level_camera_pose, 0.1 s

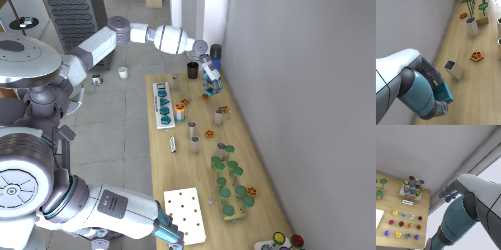R -92 485 176, 0 100 0, 99 0 -12, 119, tips 21 -14 152, 30 130 154, 6 130 155. L 140 927 1182, 1 100 0, -71 0 70, 40, tips 21 -26 153, 33 -87 155, 9 -87 154. Base. Camera 1931, 0 72 69, 100 0 0
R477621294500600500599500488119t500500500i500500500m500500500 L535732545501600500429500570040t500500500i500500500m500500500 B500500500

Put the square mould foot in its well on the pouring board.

L525727552501600500421500562025t501486498i499508499m500507498
